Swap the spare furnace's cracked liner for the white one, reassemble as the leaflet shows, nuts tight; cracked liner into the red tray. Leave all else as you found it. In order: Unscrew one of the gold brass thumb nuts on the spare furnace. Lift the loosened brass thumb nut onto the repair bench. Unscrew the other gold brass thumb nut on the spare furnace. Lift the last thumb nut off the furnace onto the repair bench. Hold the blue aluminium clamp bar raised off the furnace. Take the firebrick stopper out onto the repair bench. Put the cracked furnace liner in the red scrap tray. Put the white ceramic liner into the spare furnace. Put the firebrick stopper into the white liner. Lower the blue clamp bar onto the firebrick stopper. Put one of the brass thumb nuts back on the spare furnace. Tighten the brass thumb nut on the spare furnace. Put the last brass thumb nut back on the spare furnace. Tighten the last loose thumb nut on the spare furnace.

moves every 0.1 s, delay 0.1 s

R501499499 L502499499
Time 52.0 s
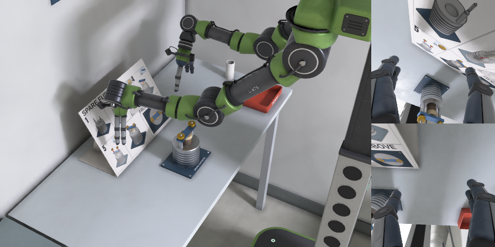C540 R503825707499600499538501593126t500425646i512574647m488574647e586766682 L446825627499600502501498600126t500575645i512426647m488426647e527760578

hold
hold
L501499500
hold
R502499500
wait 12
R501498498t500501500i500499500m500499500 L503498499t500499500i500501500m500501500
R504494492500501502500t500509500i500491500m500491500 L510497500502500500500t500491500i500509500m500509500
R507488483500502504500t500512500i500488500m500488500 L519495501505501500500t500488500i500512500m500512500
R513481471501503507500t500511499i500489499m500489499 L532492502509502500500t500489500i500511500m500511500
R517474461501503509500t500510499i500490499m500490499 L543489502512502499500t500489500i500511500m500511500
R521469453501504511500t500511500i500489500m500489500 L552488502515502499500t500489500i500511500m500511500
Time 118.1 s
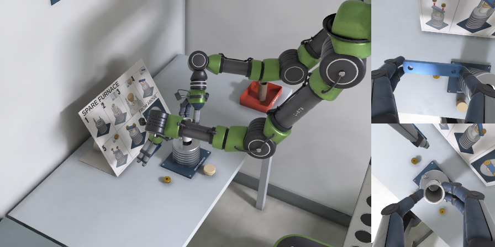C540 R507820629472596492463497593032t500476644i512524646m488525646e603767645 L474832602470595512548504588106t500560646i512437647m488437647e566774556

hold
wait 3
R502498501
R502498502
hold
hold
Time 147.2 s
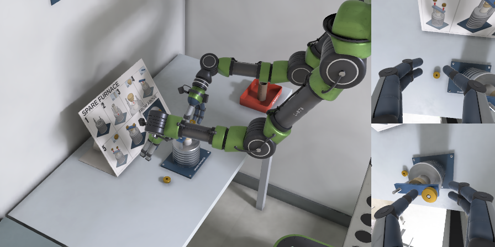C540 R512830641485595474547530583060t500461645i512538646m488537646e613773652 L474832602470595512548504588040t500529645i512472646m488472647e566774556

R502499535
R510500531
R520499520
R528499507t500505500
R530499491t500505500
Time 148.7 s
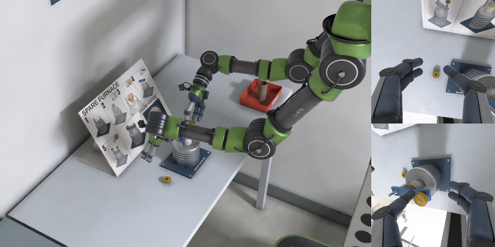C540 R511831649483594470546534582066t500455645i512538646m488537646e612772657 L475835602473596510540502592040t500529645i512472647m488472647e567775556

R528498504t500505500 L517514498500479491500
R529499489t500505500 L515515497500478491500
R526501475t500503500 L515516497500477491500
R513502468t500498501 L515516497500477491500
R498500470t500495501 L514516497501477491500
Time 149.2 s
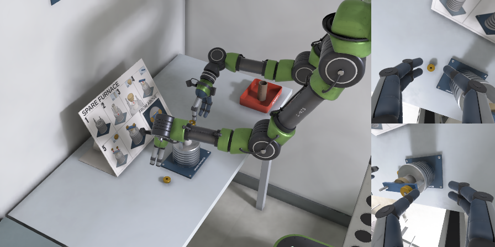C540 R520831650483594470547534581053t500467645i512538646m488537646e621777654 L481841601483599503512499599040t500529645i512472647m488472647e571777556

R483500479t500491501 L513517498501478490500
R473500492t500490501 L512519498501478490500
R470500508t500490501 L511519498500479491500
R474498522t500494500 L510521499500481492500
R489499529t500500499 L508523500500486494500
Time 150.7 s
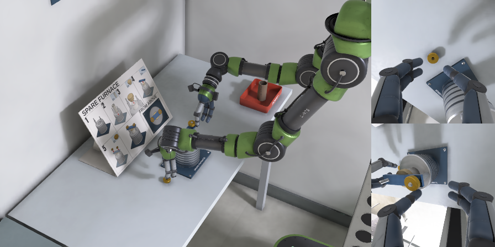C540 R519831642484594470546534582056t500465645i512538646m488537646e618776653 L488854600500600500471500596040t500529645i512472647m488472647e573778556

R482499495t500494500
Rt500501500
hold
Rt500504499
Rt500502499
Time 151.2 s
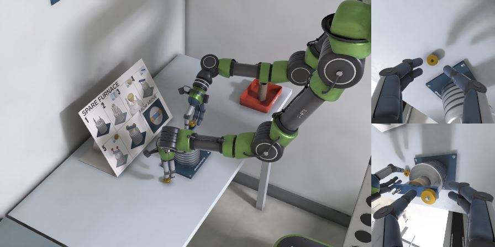C540 R512831641483594470546534582061t500459646i512538646m488537646e614774653 L488855600500600500471500596040t500529645i512472647m488472647e573778556

Rt500501500
hold
L499500501
R500500500
hold
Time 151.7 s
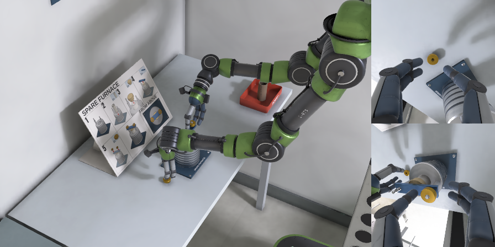C540 R512831641483594470546534582060t500461645i512538646m488537646e614774653 L488855600500600500471500596040t500529645i512472647m488472647e573778556

L501499500
R502499500
hold
hold
R499499515
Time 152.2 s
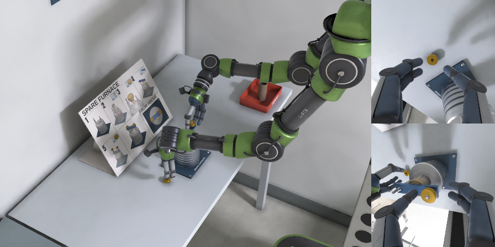C540 R512831641483594470546534582060t500461645i512538646m488537646e614773653 L487855600500600500471500596040t500529645i512472647m488472647e572777556

R498499528
R501499536
R508499534
R519499523
R528499511t500505499
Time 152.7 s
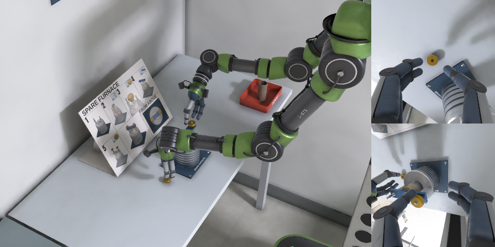C540 R512831651483594470546534582063t500457646i512538646m488537646e613772657 L487855600500600500471500596040t500529645i512472647m488472647e573777556

R531500494500500500500
R529500479
R517501469
R501500468t500497501
R485500476t500494501
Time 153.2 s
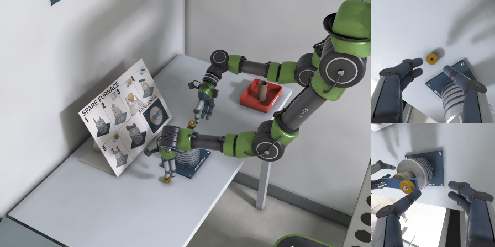C540 R521831646483594470547534581052t500468644i512538646m488537646e622778653 L488855600500600500471500596040t500529645i512472647m488472647e573778556

R474500488t500491502
R470499505t500490501
R471498521t500493501
R486499529
R502499530t500502500
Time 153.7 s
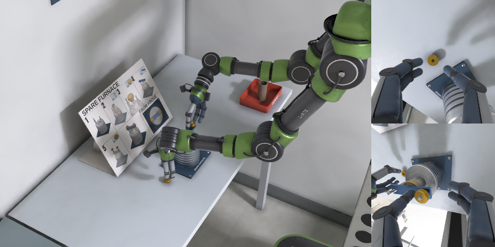C540 R511832647483594470546534582065t500456646i512538646m488537646e612772656 L487855600500600500471500596040t500529645i512472647m488472647e572777556

R518498521t500503500
R528498508t500504500
R530499492t500504500
R528500477t500503500
R515501468
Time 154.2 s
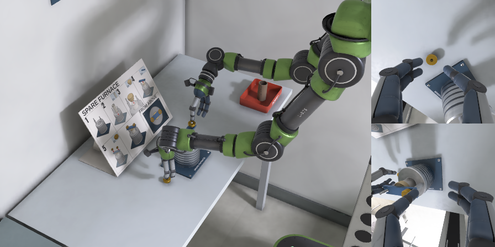C540 R519831651482594471547534581056t500465645i512538646m488537646e620776655 L488855600500600500471500596040t500529645i512472647m488472647e573778556

R500500468t500496500
R484500477 L500500499
R473500490t500490500
R466499506t500490500
R465498516t500494500
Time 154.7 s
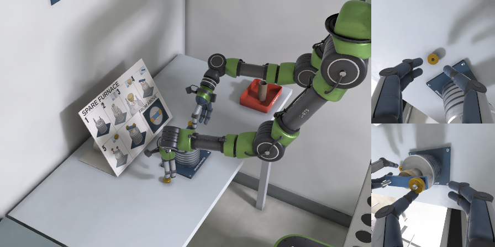C540 R515832643483594470546534582064t500457645i512538646m488537646e616775653 L488855599500600500471500596040t500529645i512472647m488472647e572777556

R480498502
R500499482t500502500
R523498478t500504500
R536498489t500504500 L504497499500500500500
R522498503
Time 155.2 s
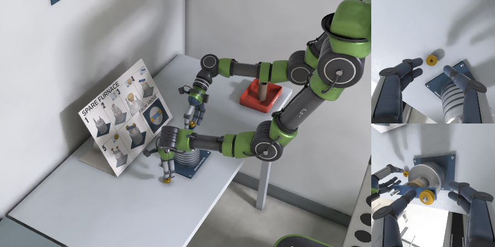C540 R515831641483594471546534582062t500459645i512538646m488537646e617775652 L487855600500600500471500596040t500529645i512472647m488472647e573778556

R498499511
R477500518t500501500
R472500519 L499501501
R483499506t500504500
R500499487t500505500
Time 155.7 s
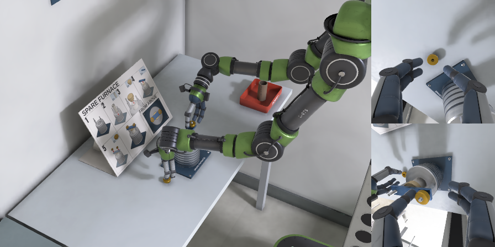C540 R510832646483594470546534582061t500460645i512538646m488537646e611772655 L487855600500600500471500596040t500529645i512472647m488472647e572777557

R509498479t500502500
hold
hold
Rt500499500
hold
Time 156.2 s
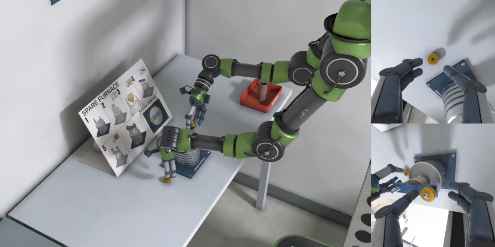C540 R512831640483594471547534582059t500461645i512538646m488537646e614774653 L488855600500600500471500596040t500529645i512472647m488472647e573777556

hold
R500498499505495499500t500504500i500496500m500496500
R500495497510491498500t500512500i500488500m500488500
R500493496514486497500t500512500i500488500
R499493496515485496500t500505499i500496500m500497500
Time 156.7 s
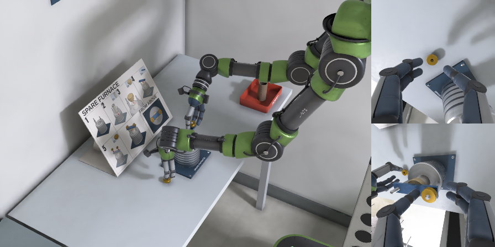C540 R512831640487596477541527587042t500470646i512529647m488529646e611772652 L488855600500600500471500596040t500529645i512472647m488472647e573777556

R499493496515484495500t500517495i500487497m500487497
R499494496515484494500t500530488i500477493m500476493
R499494497515484493500t500533484i500473490m500473490
R500494499514483493500t500494503i500506503m500507503
R500494500510478496500t500492503i500507502m500509503
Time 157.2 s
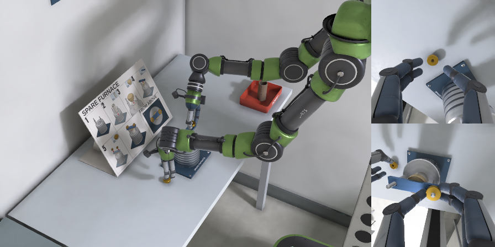C540 R511829639498600495522505598022t500480643i512520645m488519645e602766649 L487855600500600500471500596040t500529645i512472647m488472647e572777556

R501495501506473498500t500491504i500508503m500509503
R502498500502469499500i500504501m500505501
R501499500500468500500t500499500m500501500
R502500499500467500500t500501499i500499499m500498499
R502500499500469500500
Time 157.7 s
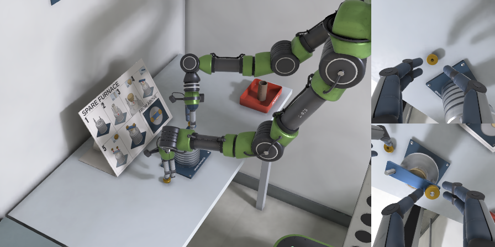C540 R511828639500600500482500598036t500473646i512526647m488526647e593758649 L488855600500600500471500596040t500529645i512472647m488472647e572777556

R502499499500477500500
Rt500501500
hold
hold
hold
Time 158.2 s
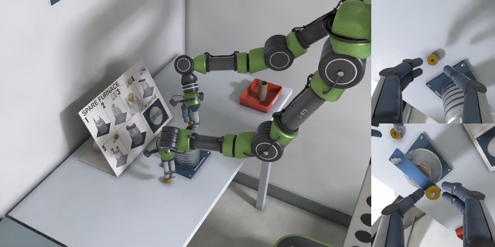C540 R511828639500600500463500593034t500474645i512525646m488525646e589754648 L488855600500600500471500596040t500529645i512472647m488472647e573777556

hold
hold
R502499501
R503498501
hold
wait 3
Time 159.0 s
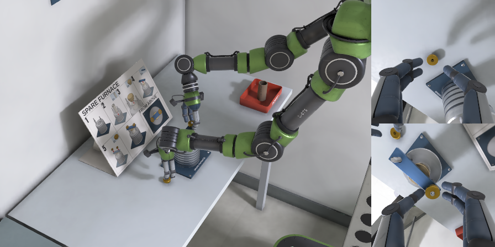C540 R511828639500600500463500593034t500474645i512525646m488525646e589754648 L488855600500600500471500596040t500529645i512472647m488472647e573777556

Rt500505500i500496500m500495500
hold
Rt500505500i500496500m500495500
Rt500499500i500496500m500495500
R502499501i500496500m500495500
R502499501500502500500i500496500
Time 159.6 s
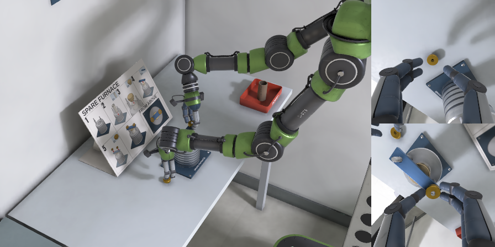C540 R511828639500600500463500593026t500476646i512520646m488519647e589754648 L488855600500600500471500596040t500529645i512472647m488472647e573777556

R502499501500512500500t500509498i500496499m500496499
R503499500500523500500t500520493i500490496m500490496
R503499500500532500500t500521492i500489495m500488495
R502499501500537500500t500523490i500486494m500485493
R502498501500539500500t500525489i500483493m500482493
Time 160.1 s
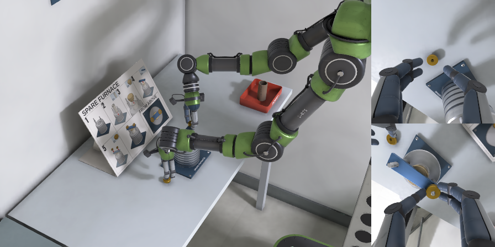C540 R511828639500600500485500599020t500480645i512517646m488517646e595760648 L487855600500600500471500596040t500529645i512472647m488472647e573778556

R502498501500539500500t500528486i500480491m500479491
R502498501500539501500t500531483i500477490m500476489
R502498501500540501500t500534480i500475488m500474487
R502498501500540501500t500535479i500473487m500472486
R502498502500540501500
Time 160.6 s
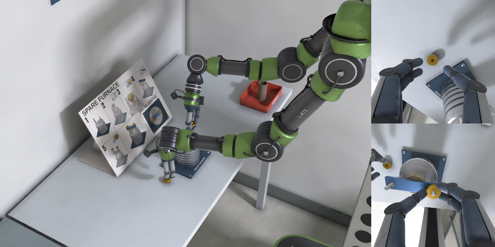C540 R511829639501600500532499595019t500481644i512516645m488517646e603767647 L487855600500600500471500596040t500529645i512472647m488472647e573777556

R502498502500540501500
R502498502500539501500
R502498501500533501500
R502499501500494500500
hold
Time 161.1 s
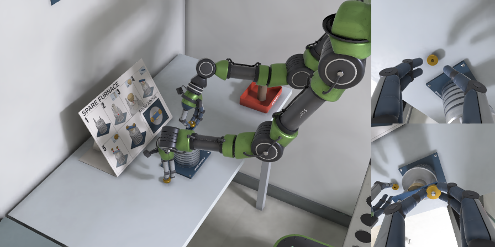C540 R511829639500600500576499565018t500481644i512515645m488517646e611773645 L487855600500600500471500596040t500529645i512472647m488472647e573777556

hold
hold
hold
Rt500525488i500481492m500480491 L502505500t500499500i500501500m500501500
Rt500508497i500494498m500494498 L502512500t500495499i500504499m500504499
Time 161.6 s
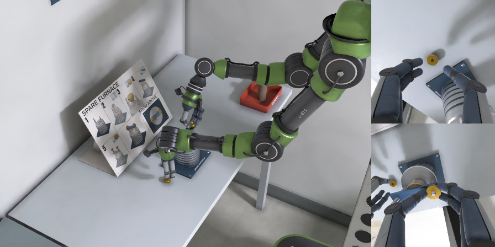C540 R511829639501600500564499577018t500481644i512516645m488516646e609771646 L487855600500600500471500596040t500529645i512472647m488472647e572777556

R502499501t500499500i500501500m500501500 L502521500t500499500i500501500m500501500
R502497501t500498500i500502500m500502500 L501525500
R502490500t500498500i500503500m500503500 L501524500
R502480500t500497500i500505500m500505500 L501520500
R502470500t500490500i500511500m500511500 L501513500
